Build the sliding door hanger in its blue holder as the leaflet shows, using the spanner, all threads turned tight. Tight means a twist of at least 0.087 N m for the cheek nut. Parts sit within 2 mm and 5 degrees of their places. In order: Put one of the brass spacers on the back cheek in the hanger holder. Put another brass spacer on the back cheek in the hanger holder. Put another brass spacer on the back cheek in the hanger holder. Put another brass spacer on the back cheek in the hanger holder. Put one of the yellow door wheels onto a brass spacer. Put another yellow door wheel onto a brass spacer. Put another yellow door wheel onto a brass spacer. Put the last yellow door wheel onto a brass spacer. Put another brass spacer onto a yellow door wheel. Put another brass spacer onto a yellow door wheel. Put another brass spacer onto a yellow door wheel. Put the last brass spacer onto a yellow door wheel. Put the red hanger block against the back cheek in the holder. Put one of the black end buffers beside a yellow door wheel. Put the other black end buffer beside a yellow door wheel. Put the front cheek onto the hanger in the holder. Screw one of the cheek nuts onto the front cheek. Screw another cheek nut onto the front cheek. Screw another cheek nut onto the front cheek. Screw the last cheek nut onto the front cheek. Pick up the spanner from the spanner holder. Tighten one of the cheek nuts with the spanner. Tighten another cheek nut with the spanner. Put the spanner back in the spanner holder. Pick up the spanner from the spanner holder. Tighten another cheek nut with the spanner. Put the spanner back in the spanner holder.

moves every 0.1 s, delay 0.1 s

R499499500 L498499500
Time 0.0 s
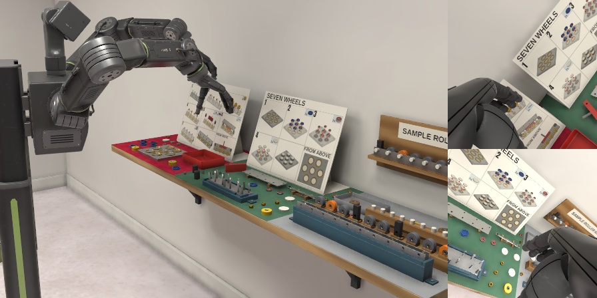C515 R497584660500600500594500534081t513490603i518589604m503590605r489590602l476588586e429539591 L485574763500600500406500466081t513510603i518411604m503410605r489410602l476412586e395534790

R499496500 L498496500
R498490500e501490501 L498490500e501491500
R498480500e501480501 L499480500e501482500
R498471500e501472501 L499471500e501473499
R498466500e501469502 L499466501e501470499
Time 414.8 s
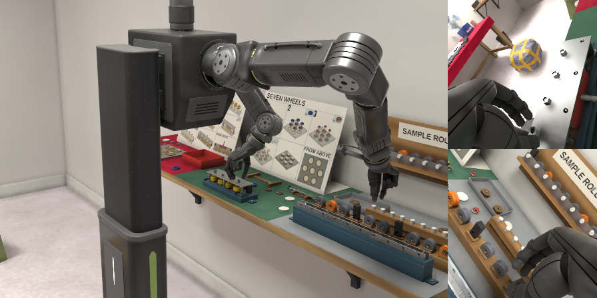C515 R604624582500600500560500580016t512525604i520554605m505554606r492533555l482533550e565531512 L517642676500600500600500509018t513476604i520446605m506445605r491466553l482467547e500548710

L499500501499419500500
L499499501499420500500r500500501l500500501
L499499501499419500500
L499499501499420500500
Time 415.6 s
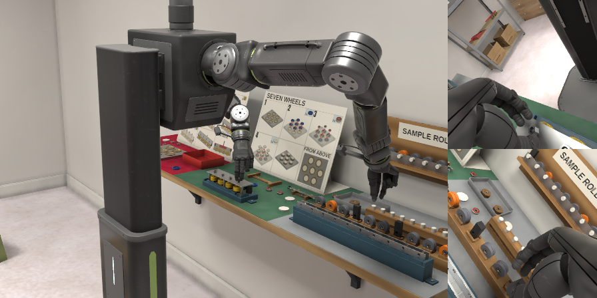C515 R604624582500600500560500580016t512525604i520554605m505554606r492533555l482533550e565531512 L518642677499600502481498598018t513476604i520445605m506445605r492466556l482467550e465552727

L499502496498443498500e447531496
L499503496498442498500e441546488
L499504498499437497500e442554480
L500504502501441497500
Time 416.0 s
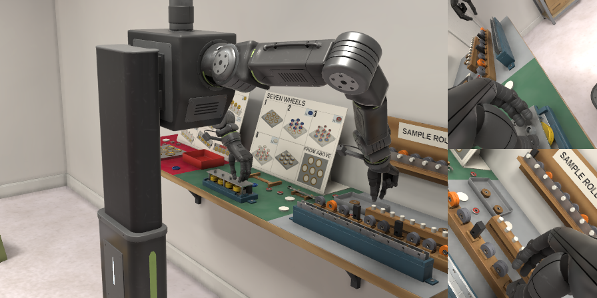C515 R604624582500600500560500580016t512525604i520554605m505554606r492533555l482533550e565531512 L517643676498600500427498568018t513476604i520445605m506445605r492466556l482467550e450559727

L501502503501456496500
hold
L501499501
hold
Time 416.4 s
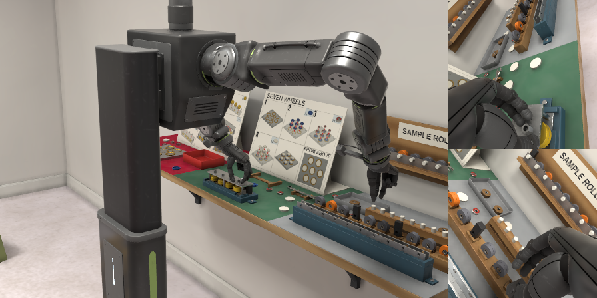C515 R603623582500600500560500580016t512525604i520554605m505554606r492533555l482533550e565531512 L517644676499600499403499523018t513476604i520445605m506445605r492466556l482467550e438571722

hold
hold
hold
L499499500500502500500t500495500i500504500m500505500
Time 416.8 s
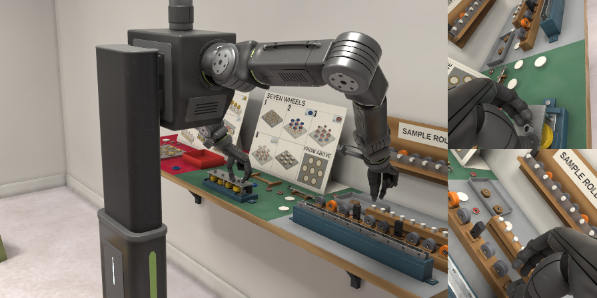C515 R604623582500600500560500580016t512525604i520554605m505554606r492533555l482533550e565531512 L518644676500600500402500520018t513476604i520445605m506445605r492466556l482467550e438572721

L499500500500503500500
L499500500500505500500m500505500
L499500500500506500500t500496500i500504500m500505500
L498500500500508500500t500501500i500504500m500505500
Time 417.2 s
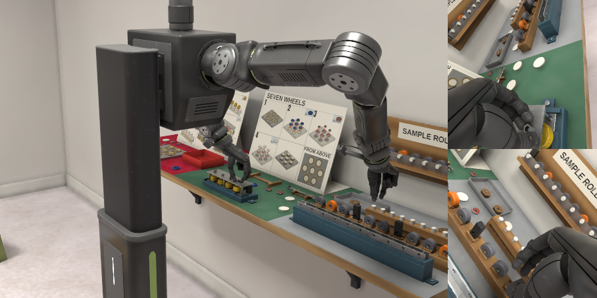C515 R604623582500600500560500580016t512525604i520554605m505554606r492533555l482533550e565531512 L518644676500600500403500523010t513472605i520449605m506450605r492466556l482467550e438572722

L499499500500512500500i500504500m500505500
L499500499500521500500i499504501m499500500
L499500498500531500500i499504500
L498500498500541500500t500499500i500504500m500502499
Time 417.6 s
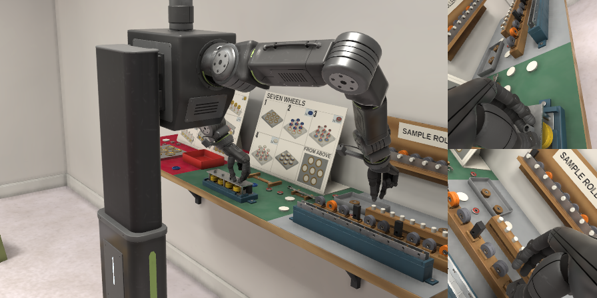C515 R604623582500600500560500580016t512525604i520554605m505554606r492533555l482533550e565531512 L518645676500600500407500538007t513473604i520454606m505453606r492466556l482467550e439569723

L498499499500548500500t500494499i500502499m500505499r500500499l500500499
L499499502501550500500t501490497i499502498m500507497r500500497l500500498e549464511
L500499504501551500500t501489497i499502498m499507497l501500498
L500499503500553500500t500490497i499502499m499507497l501500498
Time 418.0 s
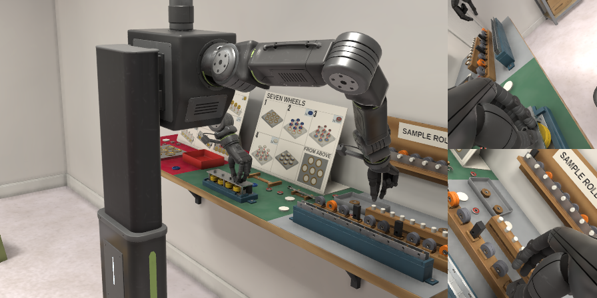C515 R604624582500600500560500580016t512525604i520554605m505554606r492533555l482533550e565531512 L517645676500600501436499577002t514470604i519457604m505454605r492466554l482467549e451559727

L500499500499557500500t497492497i499503499r500500498l501499498
L500499499498564500500t496494498r500500498
L500499499498571500500t495494498r500500498l500500498
L500499499498576500500e557507485
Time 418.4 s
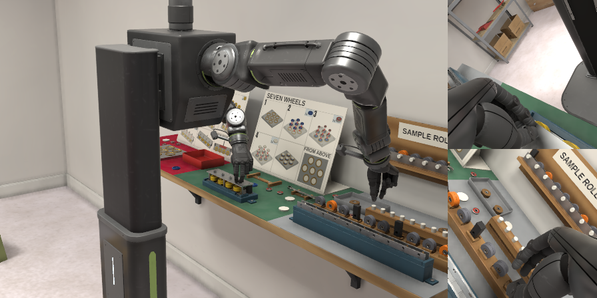C515 R603623582500600500560500580016t512525604i520554605m505554606r492533555l482533550e565531512 L517645676500600502490498600000t516468604i519457604m504455605r492466551l482466546e461559726

L500499499499578500500t494493497m501507497r500500498l500500498e564500481
L500499499499579501500e567493477
L500499499500579501500e571483472
L501499499501579501500t493491497m499506498r500499498l500499498e572474467
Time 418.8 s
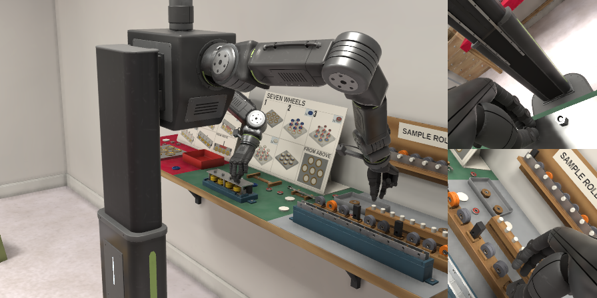C515 R604623582500600500560500580016t512525604i520554605m505554606r492533555l482533550e565531512 L517645676501600500565500576000t516470604i519458604m506455605r492466549l482466544e478560721

L500499499501579501500e567472464
L500499498501579501500e563470459
L500499498501579501500
L500499498501580500500i500501500m500505498r500499499e543478463
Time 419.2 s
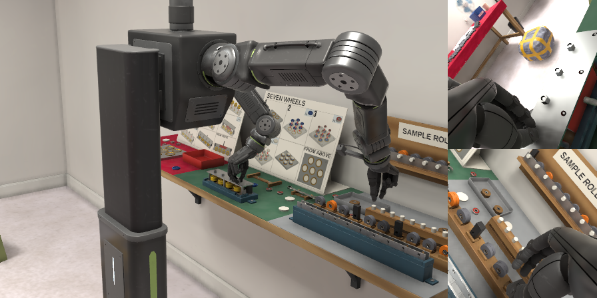C515 R604623582500600500560500580016t512525604i520554605m505554606r492533555l482533550e565531512 L517645677501600499600499504000t516469604i519458604m505456605r492465548l482465543e498552711

L499499497501577500500
L499499497501559500500
L499500497501536500500
hold
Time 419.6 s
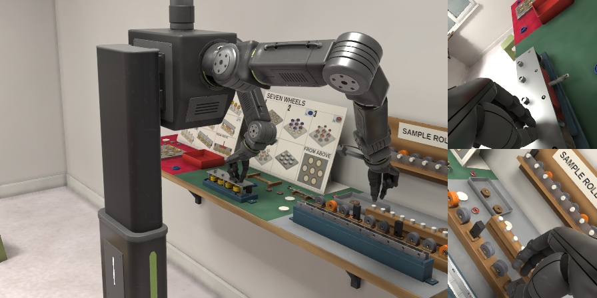C515 R604624581500600500560500580016t512525604i520554605m505554606r492533555l482533550e565531512 L517645677500600500577500436000t516469604i519457605m505455606r492464547l482465543e509546701

hold
hold
L498500497500501500500
hold
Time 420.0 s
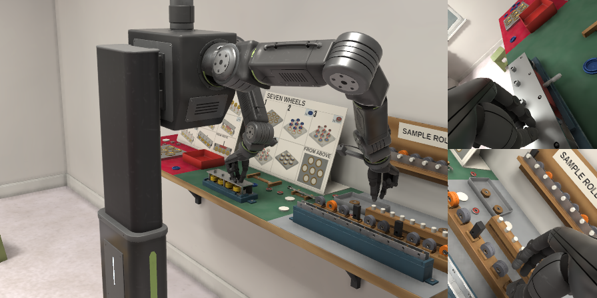C515 R604624582500600500560500580016t512525604i520554605m505554606r492533555l482533550e565531512 L518645677500600500571500429000t516469604i519457605m505455606r492464547l482465543e510545700

hold
L498500498500499499500t494494497m500505497
L498499498500496499500t498498499i500501500m500502499
L498498498500492499500t500501500i500499500m500499500
L498497498500487500500t500501500i500498500e497499504
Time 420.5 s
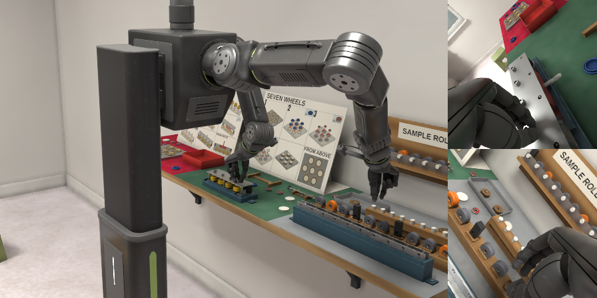C515 R604624582500600500560500580016t512525604i520554605m505554606r492533555l482533550e565531512 L518645677500600500571500430001t516470604i519457605m506454606r492464547l482465543e510545700

L498495498500477500500t500502500i500498500m500499500
L498493498500466500500t499502500i500498500m500498500
L499492499500451500500t499505500i500494500m500494500r500500501l500500501
L499492500500438499500t498506500i500491499m500492499r500500503l500500502e476506524
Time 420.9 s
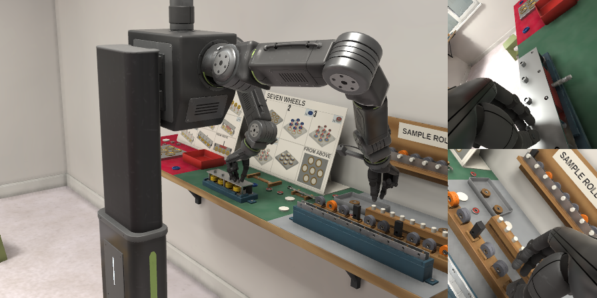C515 R604624582500600500560500580016t512525604i520554605m505554606r492533555l482533550e565531512 L517643676500600500584500445007t516472604i520454605m506452606r492464547l482465543e509545702

L499494501500429500500t498503500i500492500r500501503l501502503e468508529
L499496501499425500500t498500500i500496500m500497499r500501505l500502504e463507531
L500498500499423500500t498499500l500501502e457510532
L499500500499423500500l500500501e447515534
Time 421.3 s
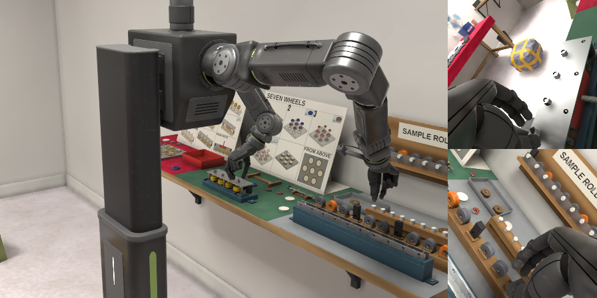C515 R604624582500600500560500580016t512525604i520554605m505554606r492533555l482533550e565531512 L517641676500600500599500510019t514476604i520445605m506445605r492465551l482467546e500547710

L500500500500422500500r500500502l500500501
L499500500500422500500
L499499501500422500500r500500502l500500501e433512527
L498499501499422499500l501500501
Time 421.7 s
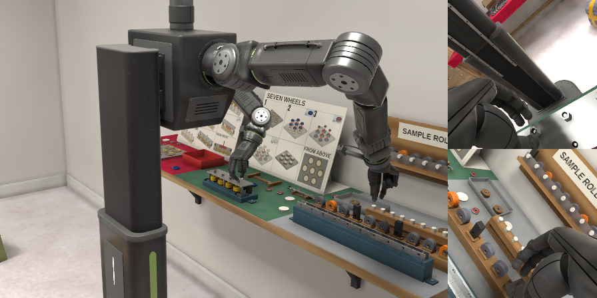C515 R604624582500600500560500580016t512525604i520554605m505554606r492533555l482533550e565531512 L518642676500600501561499579018t513476604i520445605m506445605r492466554l482467547e485551720

L499499501499422499500l501500502
L498499500499423499500e437503513
L499499500499428499500e443506508
L499498498499434498500l500500501e445515503
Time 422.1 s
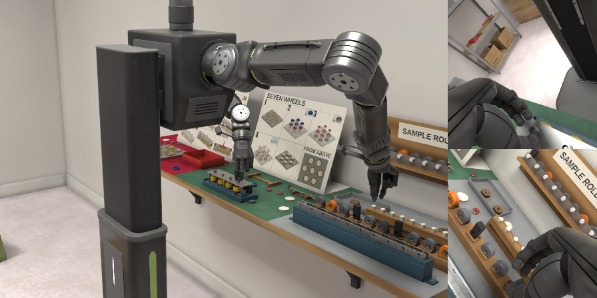C515 R604623582500600500560500580016t512525604i520554605m505554606r492533555l482533550e565531512 L517642677499600502485498599018t513476604i520445605m506445605r492466555l482467549e466552727

L500498496498438498500e440533495
L500498496498437498500e437548486
L500500499499433498500e441554479
L500502503501427498500
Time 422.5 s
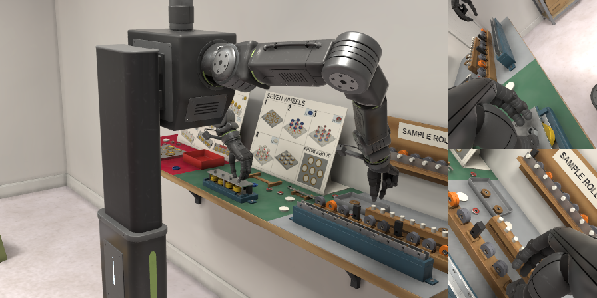C515 R604623582500600500560500580016t512525604i520554605m505554606r492533555l482533550e565531512 L517642675497600500426498568018t513476604i520445605m506445605r492466555l482467550e449560727

L501504504502423497500
L502505504503421496500e487556469
L502504502502425495500e501554468
L501502501502445496500
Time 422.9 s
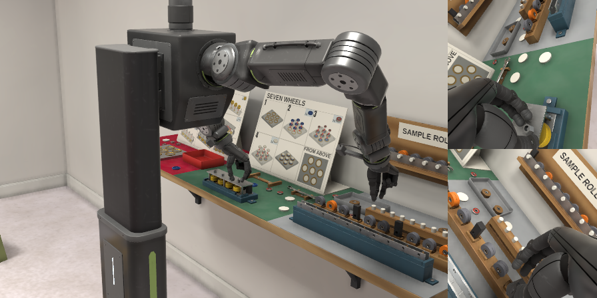C515 R603623582500600500560500580016t512525604i520554605m505554606r492533555l482533550e565531512 L517644676496600499400496499018t513476604i520445605m506445605r492466555l482467550e437576719

L500500500502467497500
hold
hold
hold
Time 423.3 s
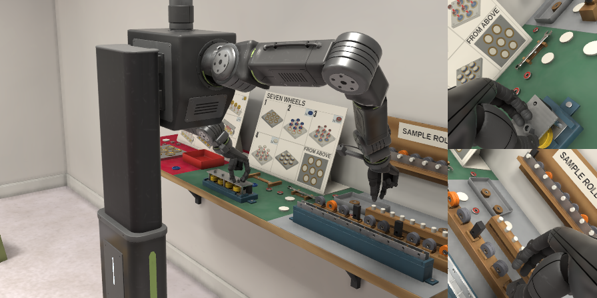C515 R604623582500600500560500580016t512525604i520554605m505554606r492533555l482533550e565531512 L518644676499600499412499453018t513476604i520445605m506445605r492466555l482467550e439586713

hold
L499499500500501499500t500497500i500502500m500503500
L499499500500503499500t500496500i500504500m500505500
L499500500500505499500t500496500
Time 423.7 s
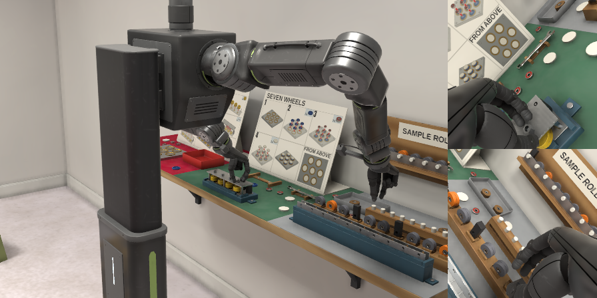C515 R604623582500600500560500580016t512525604i520554605m505554606r492533555l482533550e565531512 L518644676500600500412500452016t513475604i520446605m506446605r492466555l482467550e439587713

L499500501500506500500t500496500i500504500m500505500
L499500500500509500500t500496500i500504500m500505500
L499499500500513500500t500501500i500504500m500505500
L499500500500521500500i500504500m500505500
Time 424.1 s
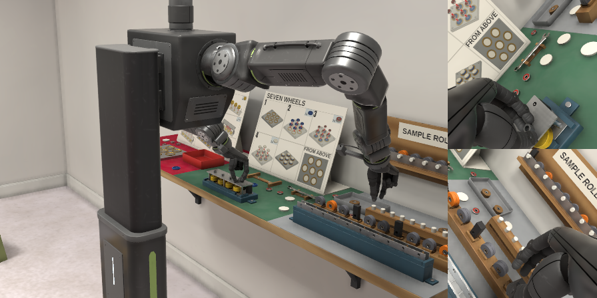C515 R603623582500600500560500580016t512525604i520554605m505554606r492533555l482533550e565531512 L517644676500600500409500459007t513471605i520451605m506452605r492466555l482467550e438585714

L499500501500531500500i500504501m499500500
L499500500500543500500i500503500
L499500500500553500500t500494499i499501499m500503499
L499499500499558500500t500490497i499503497m500506497r500500498l500500498e512460523
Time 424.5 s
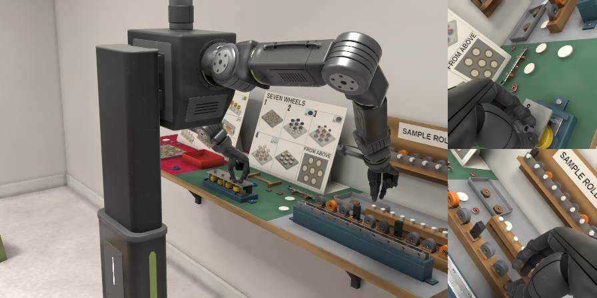C515 R604623582500600500560500580016t512525604i520554605m505554606r492533555l482533550e565531512 L518645676499600501400499491006t513473604i520455606m505453606r492466555l482467550e437580717

L499499500499559499500t501489497i499503498m500507497
L499498500498558499500r500500498l501500498
L499498499498556499500t500491497r500500498l501500498
L499498501499555499500r500500498
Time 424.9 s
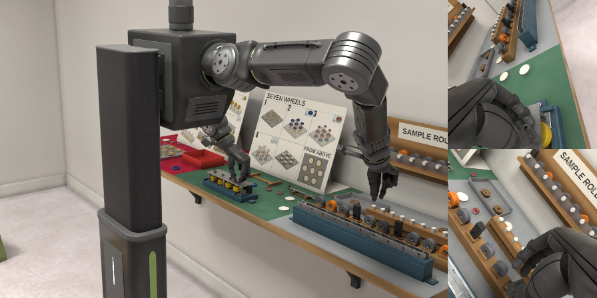C515 R604623582500600500560500580016t512525604i520554605m505554606r492533555l482533550e565531512 L517645676499600500414499551002t514470604i520455604m505455605r492466553l483467548e442568724

L500499502500554499500r500500498l500500498
L500499502501557499500
L499498500500562499500r499500498l500500498e539502496
L499498499498569500500
